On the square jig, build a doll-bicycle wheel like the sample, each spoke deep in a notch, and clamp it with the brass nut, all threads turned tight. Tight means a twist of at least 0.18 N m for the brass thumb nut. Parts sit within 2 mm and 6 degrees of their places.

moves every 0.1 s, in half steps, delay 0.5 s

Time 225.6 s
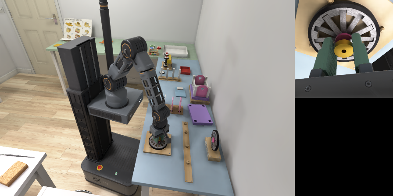C537 R522687403500600500415500447026e488566436

R500504500500616500500
R500504500500616500500
R500504500500616500500
R500504500500618500500
R502504499500616500500
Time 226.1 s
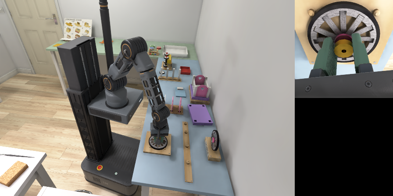C537 R522687403500600500401500516026e488566436

R502504499500614500500
R502504499500614500500
R502504499500616500500
R502504499500616500500
R502504499500616500500
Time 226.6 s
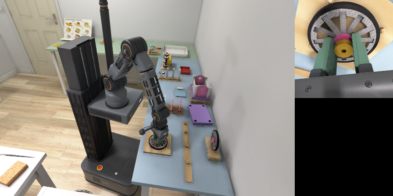C537 R522687403500600500465500594026e489567436

R502504499500616500500
R502504499500616500500
R502504499500616500500
R502504499500614500500
R502504499500616500500
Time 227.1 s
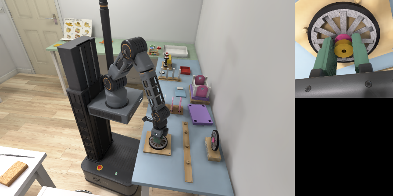C537 R522687403500600500563499578026e489567436

R500504500500614500500
R500504500500616500500
R500504500500616500500
R500502500500614500500
R500502500500614500500
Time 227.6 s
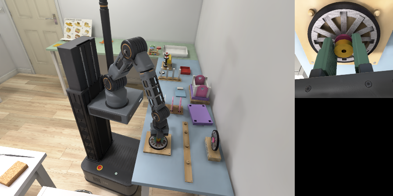C537 R522687403501600500599499485026e489567436

R500502500500616500500
R500502500500616500500
R500502500500616500500
R500502500500606500500
R500502500500568500500
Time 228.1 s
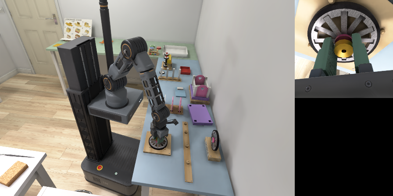C537 R522687403501600500538500407026e488566436

R500502500500528500500
hold
hold
R500502500500498500510
R500502500500488500507
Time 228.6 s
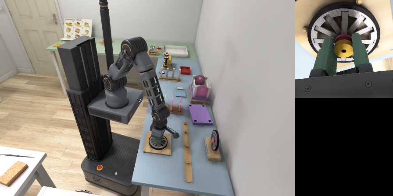C537 R522687403500600500452500412026e489566436

R500502500500452500500
R500502500500412500500
R500500500500394500500
R500500500500388500500
R500500500500388500500
R500500500500386500500
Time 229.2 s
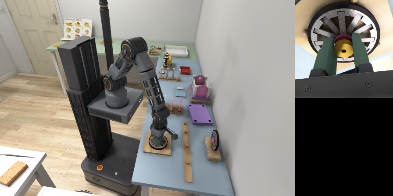C537 R522687403500600500454500411035e489567436

R500500500500388500500
R502500499500390500500
R500500500500388500500
R500500500500388500500
R500500500500388500500
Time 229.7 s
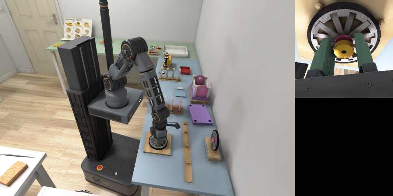C537 R522688403501600500539500408033e489567436

R500500500500388500500
R500500500500388500500
R500500500500388500500
R500500500500388500500
R500500500500386500500
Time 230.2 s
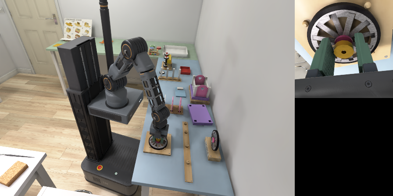C537 R522688403501600500599499485033e489567436

R500500500500388500500
R500500500500388500500
R500500500500388500500
R500500500500390500500
R500500500500388500500
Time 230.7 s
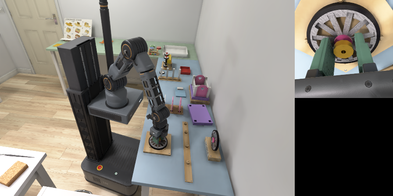C537 R522688403501600500555499583033e489567436

R500500500500388500500
R500500500500388500500
R500500500500386500500
R500500500500388500500
R500500500500388500500
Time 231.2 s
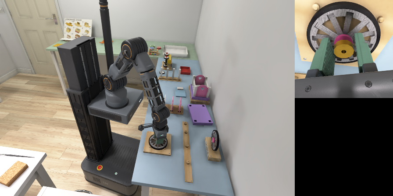C537 R522688403501600501458500591033e489567436

R500500500499390498500
R500500500499396498484
R500498500500436500500
R500498500500486500500
R500500500500544500500
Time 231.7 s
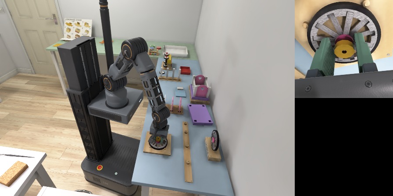C537 R522688403500600501402500520033e489567436

R500500500500588500500
R500500500500608500500
R500500500500614500500
R500500500500612500500
R500500500500612500500
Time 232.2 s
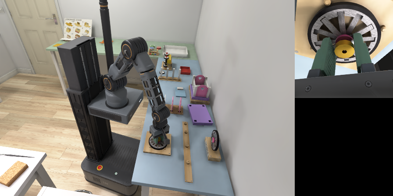C537 R522687403500600500409500458027e489567436

R502500499500612500500
R502500499500614500500
R502500499500612500500
R502500499500612500500
R502500499500614500500
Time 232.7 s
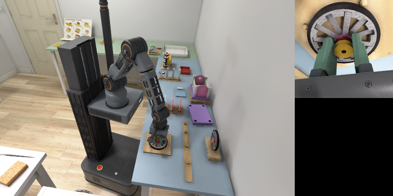C537 R522687403500600500410500543026e489567436

R502500499500614500500
R502500499500610500500
R502500499500612500500
R502500499500612500500
R502500499500612500500
